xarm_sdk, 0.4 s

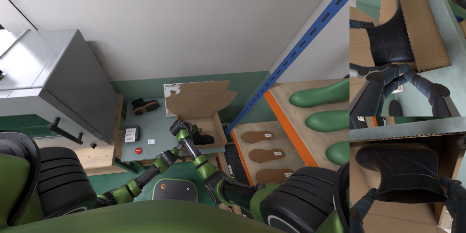R 487 -94 955, 24 -17 -96, -19 96 -22, 107, tips 0 -63 146, 12 65 147, -12 57 148. L 402 -15 918, 78 -38 -49, -45 21 -87, 0, tips 0 1 144, 12 -5 146, -12 -6 146. Base. Camera 100 6 1807, 52 4 -85, 7 -100 0
right.set_servo_cartesian([487.4, -93.9, 955.2, -167.3, 11.2, -166.3])
right.set_gripper_position(722)
right.move_thumb(0.0, -62.9, 145.9)
right.move_index(11.5, 65.0, 147.0)
right.move_middle(-11.5, 57.5, 147.8)
left.set_servo_cartesian([402.3, -15.0, 918.3, -119.7, -0.1, -115.7])
left.set_gripper_position(0)
left.move_thumb(0.0, 1.5, 143.8)
left.move_index(11.5, -5.1, 146.4)
left.move_middle(-11.5, -5.6, 146.2)
base.move(0.0, 0.0, 0.0)

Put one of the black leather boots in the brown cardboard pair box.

right.set_servo_cartesian([525.6, -86.8, 946.6, -167.2, 14.3, -163.4])
right.set_gripper_position(621)
right.move_thumb(0.0, -34.2, 147.6)
right.move_index(11.5, 35.7, 149.1)
right.move_middle(-11.5, 39.4, 150.0)
left.set_servo_cartesian([401.4, -14.9, 913.8, -119.9, 0.0, -115.7])
left.move_thumb(0.0, -15.8, 132.0)
left.move_index(11.5, 12.7, 137.2)
left.move_middle(-11.5, 11.3, 137.7)
